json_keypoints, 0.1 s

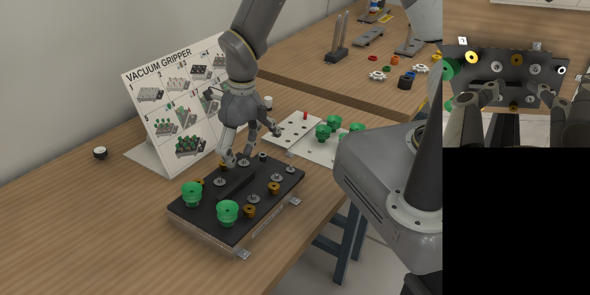R 382 272 919, 0 -1 -100, 59 -81 0, 44, tips 0 -35 176, 30 124 157, 0 32 178, -30 124 157. Base. Camera -410 556 1510, 79 -24 -56, -28 -96 0
{"arm": {"points": [382.8, 273.3, 1038.9, 363.6, 298.4, 918.8, 401.4, 246.6, 919.0], "thumb": [0.0, -35.0, 175.7], "index": [30.3, 124.1, 157.5], "middle": [0.0, 32.4, 177.9], "ring": [-30.3, 124.2, 156.9]}, "base": [0.0, 0.0, 0.000]}

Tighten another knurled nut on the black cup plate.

{"arm": {"points": [404.4, 288.3, 1036.2, 380.4, 309.8, 916.3, 428.2, 267.4, 916.1], "thumb": [0.0, -34.9, 175.7], "index": [30.3, 124.3, 157.7], "middle": [0.0, 32.3, 177.9], "ring": [-30.3, 124.3, 156.8]}, "base": [0.1, 0.0, 0.000]}
